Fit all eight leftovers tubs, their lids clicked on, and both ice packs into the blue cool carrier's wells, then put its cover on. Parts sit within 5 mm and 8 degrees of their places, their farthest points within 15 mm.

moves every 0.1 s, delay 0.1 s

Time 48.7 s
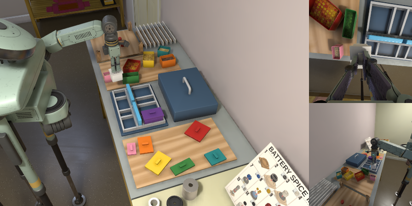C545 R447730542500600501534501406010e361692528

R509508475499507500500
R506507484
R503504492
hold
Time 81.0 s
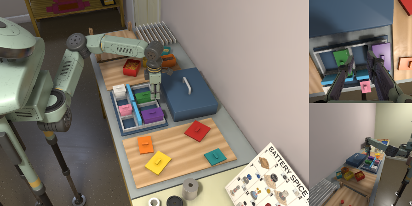C545 R501738503501600500502500400033e417687530

R538501458500521500500
R537502459499521500500
R537503459500521500500
R536504461500521499500
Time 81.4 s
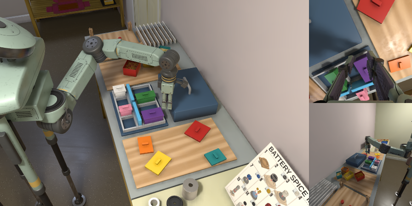C545 R516739485500600500473500404033e437688522

R537505460500521499500
R537505460500521499500
R537505459500521500500
R537505459500521500500
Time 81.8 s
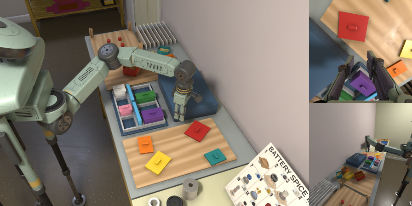C545 R531740469500600501446501416033e454691510

R537506459500521499500
R537506461500520499500
R537508460500521499500
R537510460500520499500
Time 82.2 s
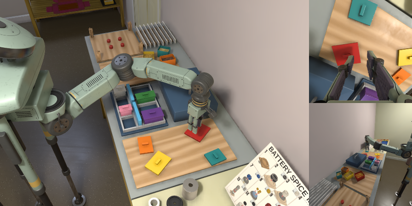C545 R546743452499600500424500436033e469695492

R537512460500519499500
R533516465500514499500
R528519470500510499500
R519518482
